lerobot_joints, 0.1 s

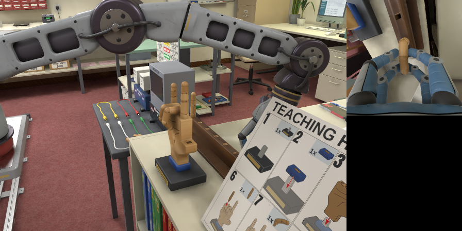R joints 26 69 37 -5 92 -10, 917 -333 89, -31 6 -95, 91 -26 -32, 16, tips 18 -17 146, 18 15 146, -18 5 146, -18 -7 146. Torso joints 375. Camera 529 -791 460, 34 85 -41, 93 -37 -1
{"j1.pos": 26.3, "j2.pos": 69.0, "j3.pos": 37.3, "j4.pos": -5.1, "j5.pos": 91.5, "j6.pos": -9.8, "grip.pos": 13, "thumb_x.pos": 18.4, "thumb_y.pos": -17.4, "thumb_z.pos": 146.2, "index_x.pos": 18.4, "index_y.pos": 14.8, "index_z.pos": 146.1, "middle_x.pos": -18.4, "middle_y.pos": 5.5, "middle_z.pos": 146.3, "ring_x.pos": -18.4, "ring_y.pos": -6.6, "ring_z.pos": 146.0, "t1.pos": 374.7}

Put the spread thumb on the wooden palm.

{"j1.pos": 26.3, "j2.pos": 68.9, "j3.pos": 37.2, "j4.pos": -5.1, "j5.pos": 91.7, "j6.pos": -9.8, "grip.pos": 0, "thumb_x.pos": 18.4, "thumb_y.pos": -6.0, "thumb_z.pos": 142.3, "index_x.pos": 18.4, "index_y.pos": -0.8, "index_z.pos": 139.7, "middle_x.pos": -18.4, "middle_y.pos": -9.8, "middle_z.pos": 137.8, "ring_x.pos": -18.4, "ring_y.pos": 8.7, "ring_z.pos": 138.7, "t1.pos": 374.7}
